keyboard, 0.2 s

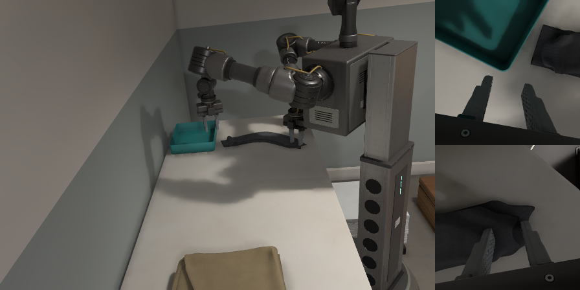R 263 846 1707, -2 100 2, 71 3 -71, 36. L -112 747 1731, -2 100 3, 98 1 22, 40. Base. Camera 867, -5 43 90, 99 11 0

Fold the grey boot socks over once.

R> a1 f2
